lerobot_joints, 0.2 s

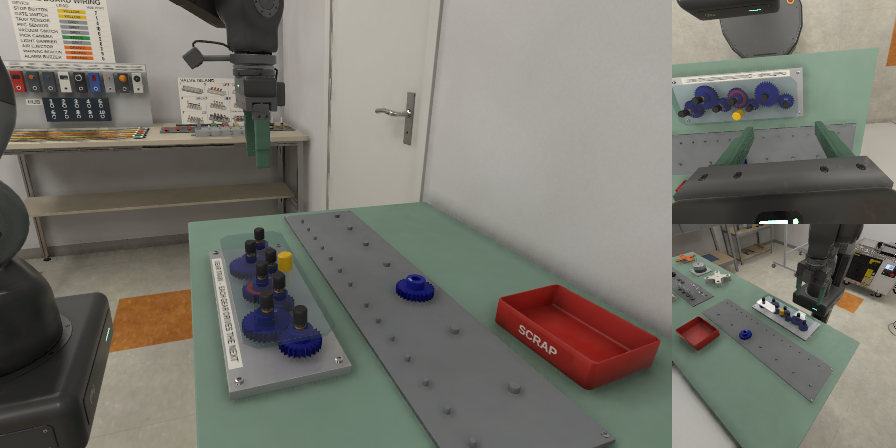R joints -28 14 97 0 69 28, 422 118 189, 0 0 -100, 0 100 0, 87. Torso joints 391. Base. Camera 310 -550 323, 33 87 -35, 94 -34 3
{"j1.pos": -27.9, "j2.pos": 14.2, "j3.pos": 96.8, "j4.pos": -0.1, "j5.pos": 69.1, "j6.pos": 27.9, "grip.pos": 79, "t1.pos": 390.6, "forward.pos": 0.0, "left.pos": 0.0, "turn_left.pos": 0.0}

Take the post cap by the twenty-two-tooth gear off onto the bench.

{"j1.pos": -28.7, "j2.pos": 17.6, "j3.pos": 100.5, "j4.pos": -0.1, "j5.pos": 62.0, "j6.pos": 29.2, "grip.pos": 52, "t1.pos": 390.5, "forward.pos": 0.0, "left.pos": 0.0, "turn_left.pos": 0.0}
